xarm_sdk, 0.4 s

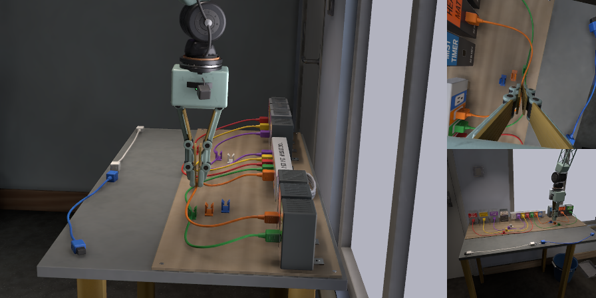R 703 217 883, -2 0 -100, -100 -5 2, 3. Base. Camera 820 -1160 1330, -4 96 -27, 100 5 3
arm.set_servo_cartesian([703.0, 217.1, 882.6, 179.1, -0.1, -86.9])
arm.set_gripper_position(13)
base.move(0.0, 0.0, 0.0)

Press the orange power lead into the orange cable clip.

arm.set_servo_cartesian([729.4, 218.6, 862.0, 179.9, 0.2, -76.8])
arm.set_gripper_position(2)
base.move(0.1, 0.0, 0.0)
